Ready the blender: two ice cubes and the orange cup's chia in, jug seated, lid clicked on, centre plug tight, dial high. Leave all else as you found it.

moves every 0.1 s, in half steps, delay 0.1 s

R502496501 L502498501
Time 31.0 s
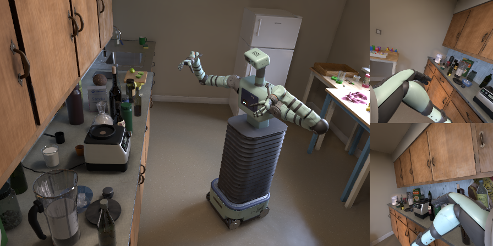C529 R512669736517547413412468465080t513490603i518589604m503590605e552715817 L603673603411545498497498600081t513510603i518411604m503411605e699688597

R504492501e503488505 L504492501
R506482502e513470519 L506482502e502486501
R505470504499500502500e519452525 L505470504499500502500e505472504
R505460504e520440523 L505460504e507458504
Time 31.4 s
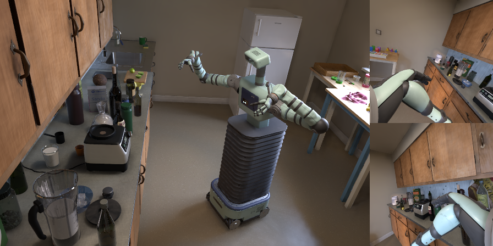C529 R512665736517547413412468465080t513490603i518589604m503590605e554709820 L604669603410544498497498600081t513510603i518411604m503411605e700685597

R505452504e517434518 L506452502e507450504
R504446501e514430515 L504448501e505444504
R503452499e513436511 L502452501e505446504
R500458500e512444508 L500458500e507450504
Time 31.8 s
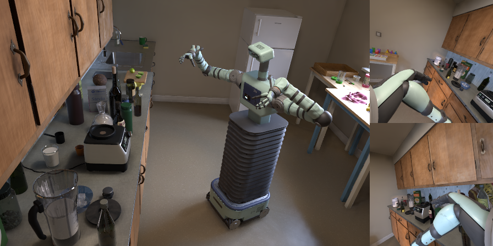C529 R513654736517547413412467465080t513490603i518589604m503590605e558694824 L604658604410544498497498600081t513510603i518411604m503411605e701673598

R500460500e510450507 L500460500e509450505
R502458501e509450505 L502458501e507452504
R502454501e508446507 L504454501e505450504
R502454501e509446505 L502454501e507450504
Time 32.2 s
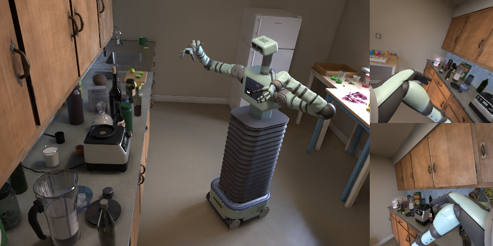C529 R512645736517547413412468465080t513490603i518589604m503590605e560682825 L604649604410544498497498600081t513510603i518411604m503411605e702662599

R502458501e507450504 L502458501e505452504
R500460500e507452504 L502460501e505454504
R500460500e507452504 L502460501e505456504
R502460501e505454504 L503460499e503456503
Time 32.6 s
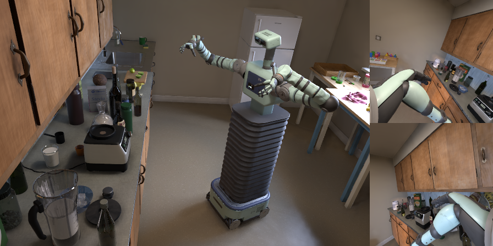C529 R512637736517547413412467465080t513490603i518589604m503590605e561673826 L604641604410544498497498600081t513510603i518411604m503411605e703654600

R502458501e505452504 L501458498e501454503
R500458500e505450504 L502458501e502454501
R502460501e507452504 L502462501e502458501
R502466501e508456507 L502468501e502460501
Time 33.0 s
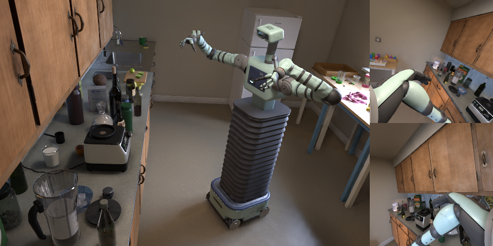C529 R512628736517547413412467465080t513490603i518589604m503590605e563660827 L604632603410544498497498600081t513510603i518411604m503411605e704642600

R500478500501500498500e506466506 L502476501e500472500
Re503482503 L502488501501500498500e498488499
hold
hold
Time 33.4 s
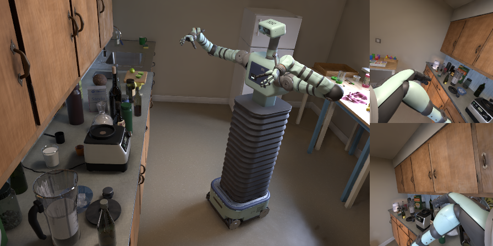C529 R512626736517547414412468465080t513490603i518589604m503590605e564655828 L604629603411545498497498600081t513510603i518411604m503411605e704638600

hold
hold
R506514495506498500500t500501501i500499501m500498500 L505504491499504496500t500499501i500501501m500502500
R507534490513498498500t500507501i500493501m500493500 L507516479497508489500t500493501i500507501m500507500
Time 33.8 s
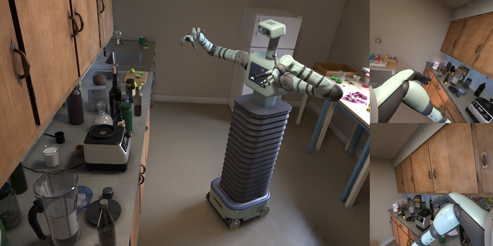C529 R512627735518549415412469464080t513490603i518589604m503589605e563655828 L604630603411546499498498600081t513510603i518411604m503411605e704639600

R507554485520496498500t500511501i500488501m500488500 L508526469495512482500t500491501i500510501
R506568481524494497500t500514501i500490500m500488500 L510532463497516478500t500489502i500507501m500505500
R507576479528494496500t500512500i500494499m500488500 L510536461495518475500t500498500i500496499
R507580479528494496500t500511500i500493499m500488500 L511536459496518473500t500498500i500499499m500505500
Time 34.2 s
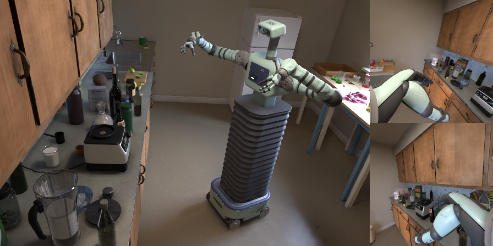C529 R513643731522562425413479456058t513505605i518575606m503575605e563655827 L605638595420560507510501600069t513500605i518419606m503418605e706648600

R507580479528494496500t500505500i500490500m500490500 L511536459496516473500
R507580479528496496500t500505500m500495500 L508536461495516475500
R506576481528496496500t500504500m500497500 L508536463495518475500t500498500
R506572481527494496500t500499500i500499500m500499500 L510534463495516477500t500482500i500510501m500506500
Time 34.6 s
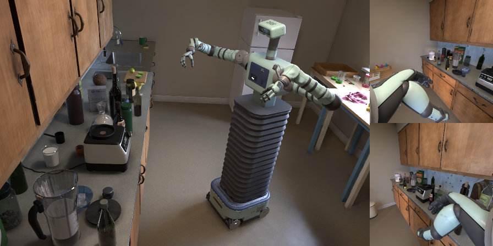C529 R514662727527576441414492450041t513512605i518566606m503566605e560656824 L607647586435575515523501597065t513499605i518421606m504422605e707652600

R505558485522496497500t500508499i500493499m500496499 L509526471495512482500t500500499i500501500m500501500
R505540491515498499500t500502500i500499500m500499500 L506518481496510486500t500505499m500499500
R505518497508498501500t500507499i500496499m500498499 L505506491499506491500m500497500
R504502501t500499500i500503500m500501500 Lt500504500
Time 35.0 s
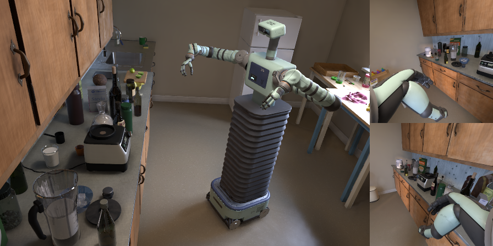C529 R515672725530582452415499447034t513516604i518562605m504563605e557658820 L609653581445582518531500595063t513498604i518422606m504423605e706652600

Rt500498500
hold
Ri500501500
hold
R502494501
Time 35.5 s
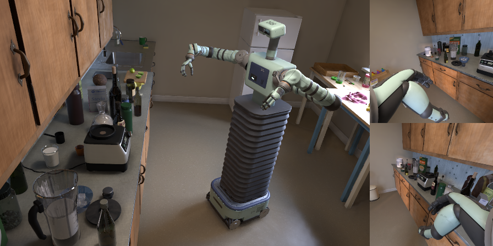C529 R515672725530582452415499447037t513514604i518565605m504564605e557658820 L609653581445582518531500595065t513499604i518422606m504422605e706652600

L501494503
R503494503
L503494503
hold
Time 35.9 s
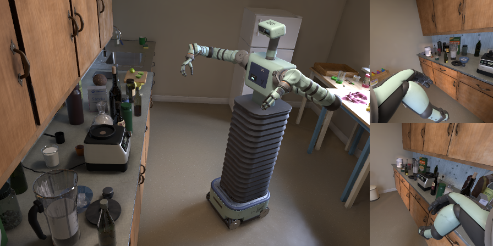C529 R515672725530582452415499447037t513514604i518565605m504564605e557658820 L609652581445582518531500595065t513499604i518422606m504422605e706651600

hold
B501501498
B505503492
B511506484
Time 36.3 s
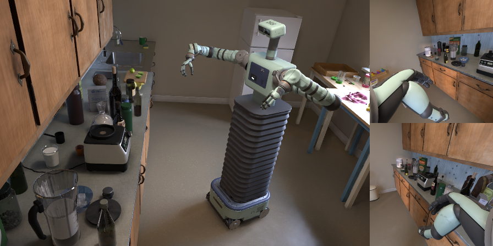C529 R515672726529582451415499448037t513514604i518565605m504564605e557658820 L607652582445582518532500595065t513499604i518422606m504422605e704651598

B517509475
L494502492 B523511466
R492500491501500498500 B529514459
R494500494 B534516452
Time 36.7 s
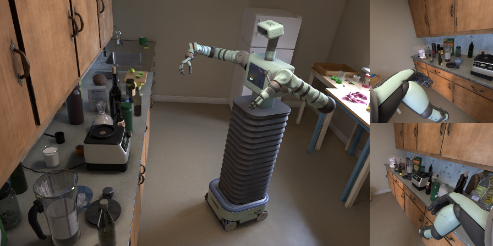C529 R509672730524582448410499456038t513514604i518565605m504564605e561658820 L587652578447582523541500591065t513499604i518422606m504422605e685651585

B538518444
B542520438
B546522434
B549523429
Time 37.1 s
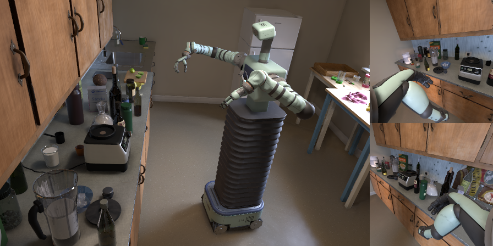C529 R500672740515582445403500474038t513514604i518565605m504564605e568658819 L548652575453582533557500582065t513499604i518422606m504422605e646651564

B551523425
B553524423
B555525421
B556525420
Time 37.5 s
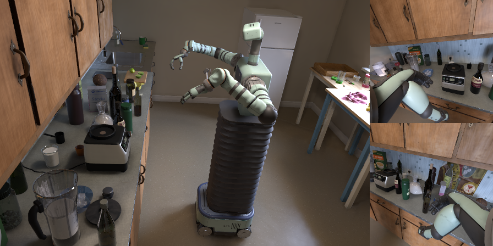C529 R491672755501582443400500498038t513514604i518565605m504564605e576658816 L498652583462582543575500566065t513499604i518422606m504422605e591651550

B555525421
B554525422
B553524423
B551523426
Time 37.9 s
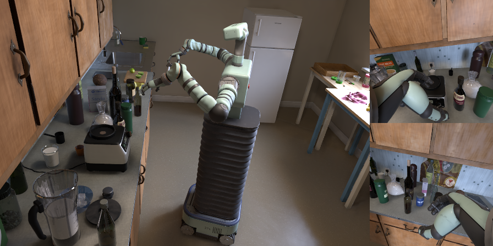C529 R486672772487582444402500522038t513514604i518565605m504564605e583657811 L451652604474582551589500546065t513499604i518422606m504422605e534651549

B548522430
B544521436
B541519441
B536517447
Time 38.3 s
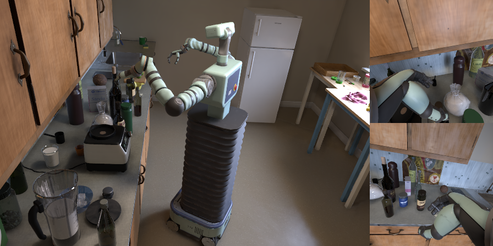C529 R484672787476582448409500541038t513514604i518565605m504564605e588657805 L417652629485582555596500527065t513499604i518422606m504422605e487651559

B531515454
B526513461
B521511469
B515508478
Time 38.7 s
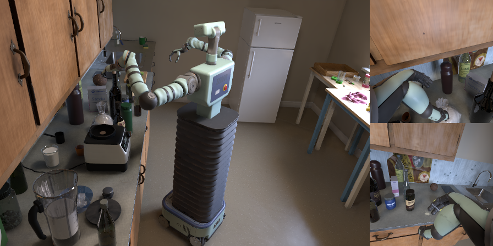C529 R486672796470582451415500552038t513514604i518565605m504564605e591657801 L399652648492582557599500515065t513499604i518422606m504422605e459652569

B510505487
B504502495
hold
hold
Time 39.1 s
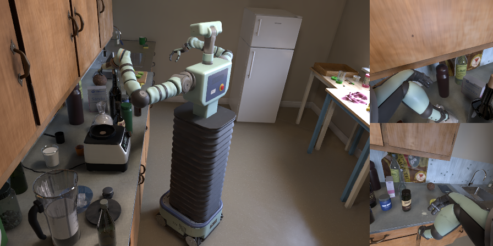C529 R486672798469582452416500554038t513514604i518565605m504564605e591657800 L395652652493582557599500512065t513499604i518422606m504422605e454652572

hold
hold
hold
hold
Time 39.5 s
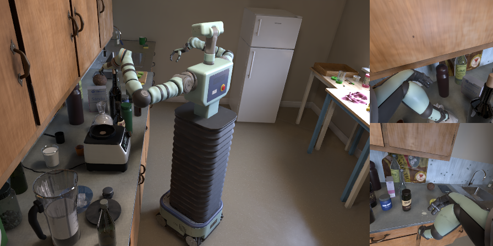C529 R487672798469582452416500554038t513514604i518565605m504564605e591657800 L396652652493582557599500513065t513499604i518422606m504422605e454651572

hold
hold
hold
L493516487499496497500
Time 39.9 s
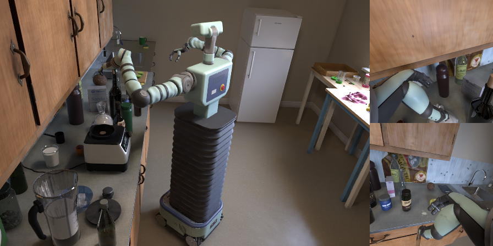C529 R486672798469582452416500554038t513514604i518565605m504564605e591657800 L396652652493582557599500513065t513499604i518422606m504422605e454652572

L481538475496490492500
L472556464495484488500
L466570456492480485500
L463576452488480486500
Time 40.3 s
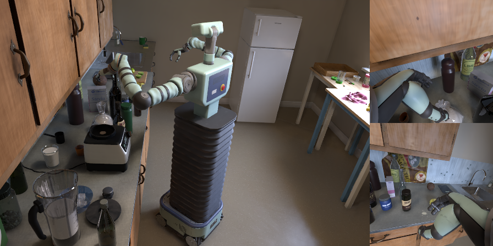C529 R486672798469582452416500554038t513514604i518565605m504564605e591658800 L390665645494585553597492523065t513499604i518422606m504422605e455655571

L465578453484480484500
L464578455482478484500
L464578455480478485500e484482512
L466576456475480486500e477480518
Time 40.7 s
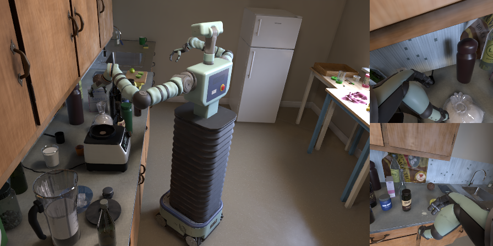C529 R486672798469582452416500554038t513514604i518565605m504564605e591657800 L381683634498591541590485540065t513499604i518422606m504422605e454652572

L465574458475480486500e474484521
L464574455473482487500e466506527
L465574453472482489500e464534533
L464570455471482491500
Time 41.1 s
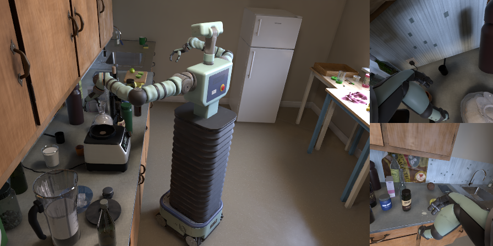C529 R486672798469582452416500554038t513514604i518565605m504564605e591658800 L374699625503597524583485554065t513499604i518422606m504422605e449652576

L466572454469484490500
L467570452469486492500
L470572450469486492500
L475570446468484494500
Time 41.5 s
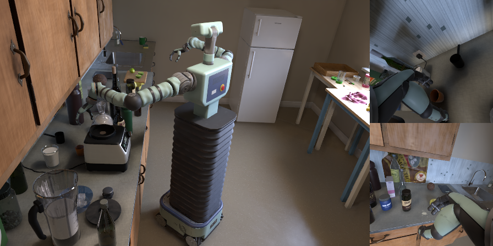C529 R486672798469582452416500554038t513514604i518565605m504564605e591657800 L365718612510600499574494567065t513499604i518422606m504422605e441666587

L478568443470484495500
L488564438470486495500
L497560436470486495500
L505546445476488497500
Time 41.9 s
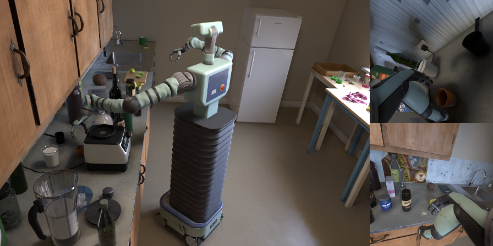C529 R486672798469582452416500554038t513514604i518565605m504564605e591657800 L361733598516596478565507575065t513499604i518422606m504422605e437675595

L511532457484490497500
L509514478492494499500
L504502493
hold
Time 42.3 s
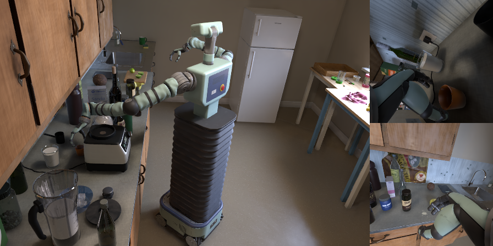C529 R486672798469582452416500554038t513514604i518565605m504564605e591657800 L362737592518594472562512578065t513499604i518422606m504422605e437677597

hold
L502512501
L503528499498500499500
L504536499
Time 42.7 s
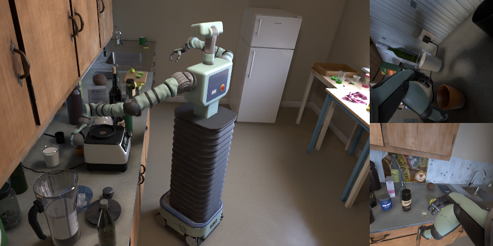C529 R486672798469582452416500554038t513514604i518565605m504564605e591657800 L363741592518594471562512578065t513499604i518422606m504422605e437679599

L503534499
L503530499
L503524499
hold
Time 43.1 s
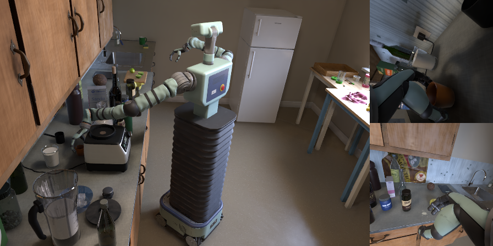C529 R486672798469582452416500554038t513514604i518565605m504564605e591657800 L363748591519594471562512578065t513499604i518422606m504422605e437683603

L504500501
hold
hold
Lt500497500i500502500m500503500
Lt500492500i500508500m500508500
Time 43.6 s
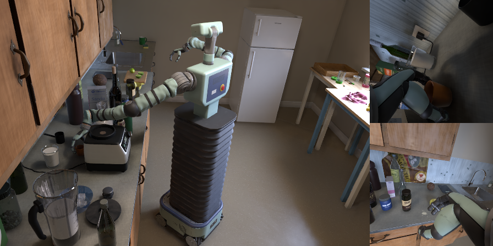C529 R486672798469582452416500554038t513514604i518565605m504564605e591657800 L363749591518594471562512578065t513499604i518422606m504422605e437683603

Lt500488500i500511500m500512500
Lt500490500i500510500m500507500
Lt500496500i500501500m500501500
Lt500492499i500503499m500502499
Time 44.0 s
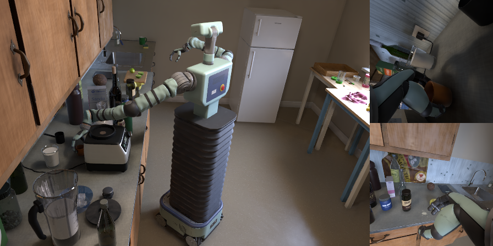C529 R486672798469582452416500554038t513514604i518565605m504564605e591657800 L363749591518594471562512578045t513489605i518431606m504432605e437683603

Lt501487498i500507499m500504499
Li500508499
L502492501t501487498i500510499m500506499
L502472501i499511499m500506499
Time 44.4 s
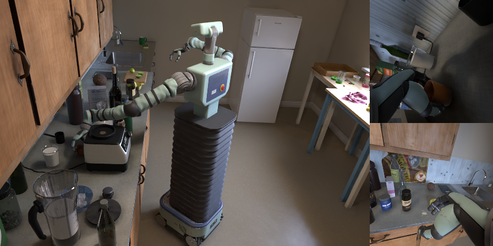C529 R486672798469582452416500554038t513514604i518565605m504564605e591657800 L363748592518594471562512578042t513487604i518432605m503433605e437683603

L505446504500502500500
L510424516
L514410528500504500500
L520404538500506500500e501454469
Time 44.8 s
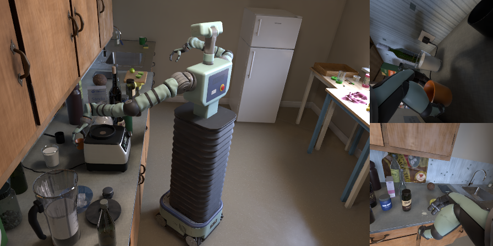C529 R486672798469582452416500554038t513514604i518565605m504564605e591657800 L364734595517594470563512576042t513487604i518433605m503434605e438677596

L521402546501508498500e498458479
L525406554501510498500e499464485
L527412559500512500500
L532416565500516500500
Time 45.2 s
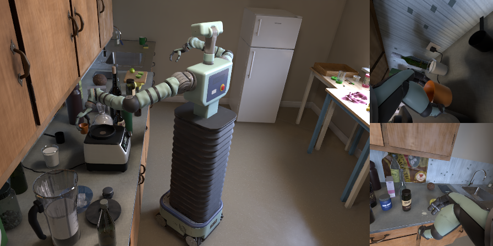C529 R486672798469582452416500554038t513514604i518565605m504564605e591657800 L369714606515594469569513571042t513488604i518433605m503434605e438668591

L535420568501518498500
L536424570501520498500
L537428575501522498500
L538432579501524498500e486452512
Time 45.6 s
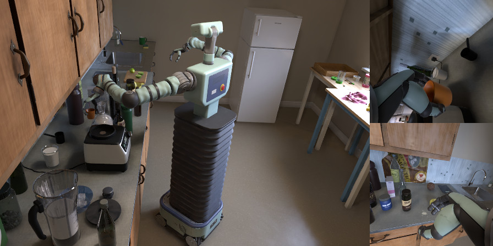C529 R486672798469582452416500554038t513514604i518565605m504564605e591657800 L377698622510594467580512559042t513488604i518433605m503434605e437661591

L537434581501526498500e481436519
L540436580501528498500e483432520
Re500502500 L540440580501530498500e486440525
L539438582502532501500e487442529
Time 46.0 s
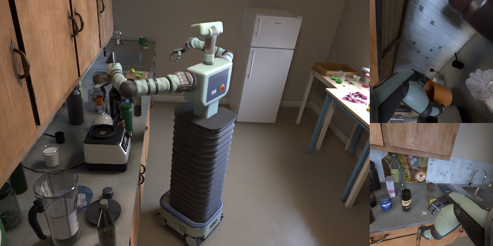C529 R486672798469582452416500554038t513514604i518565605m504564605e591657800 L385684640503594465591512540042t513488604i518433605m503434605e434647595

L541440582503532499500t500486498i500509499e486454531
L541440582501532498500e483462539
L539440584501534498500e484460543
L537440583501534498500e486460544
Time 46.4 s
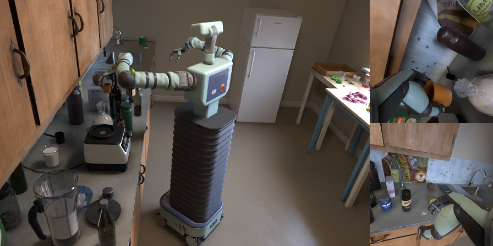C529 R486672798469582452416500554038t513514604i518565605m504564605e591657800 L392674656495594465597512519042t513488604i518433605m503434605e431639601

L537438581502534501500
L537438581502536501500
L536438579501536498500e490470551
L534436578501536498500
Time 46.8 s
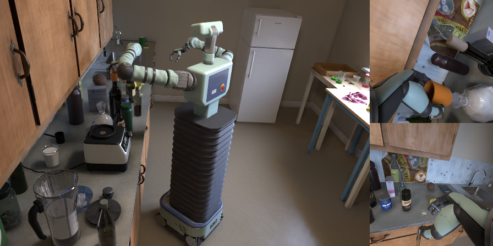C529 R486672798469582452416500554038t513514604i518565605m504564605e591657800 L400659677486594468599511489042t512488604i518433605m503434605e428630613

L534436578502534501500
L533436575502532501500
L532440571500528500500e499472556
L527450559500522500500
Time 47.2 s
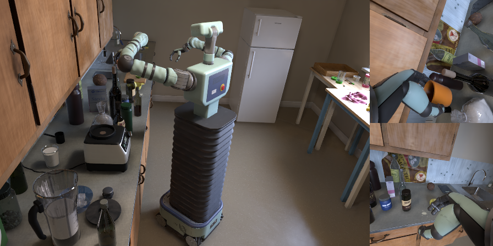C529 R486672798469582452416500554038t513514604i518565605m504564605e591657800 L407646694479594473593511466042t512488604i518433605m503434605e427624626

L522464543502514501500
L512480521502508501500
hold
hold
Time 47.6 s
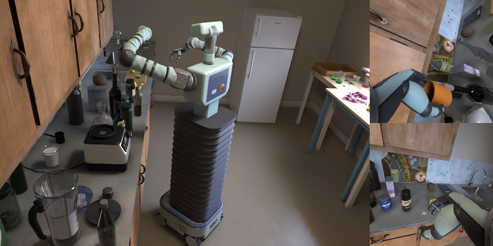C529 R487672798469582452416500554038t513514604i518565605m504564605e591657800 L410641701476594475590512459042t512488604i518433605m503434605e427622631

hold
hold
hold
hold
L501498496
